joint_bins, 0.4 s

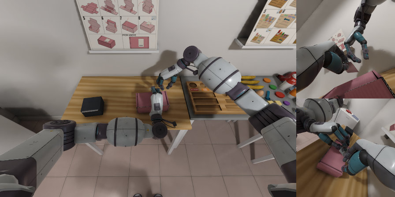R joints 60 36 -50 87 91 -78 -61, 680 -113 143, 0 6 -100, -9 99 6, 15, tips 22 41 153, 30 75 155, 6 76 154. L joints 54 24 -93 103 -63 -95 101, 633 -45 141, 92 9 -38, -38 -7 -92, 0, tips 22 -54 152, 29 -69 154, 6 -69 152. Torso joints 546. Base. Head 0 52. Camera 133 0 719, 62 0 -79, 0 -100 0

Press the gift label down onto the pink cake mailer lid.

129 120 122 130 122 134 137 32 128 128 128 128 128 128 128 128 128 110 115 146 114 120 114 157 0 128 125 127 128 128 128 128 128 128 128 128 128 128 128 128
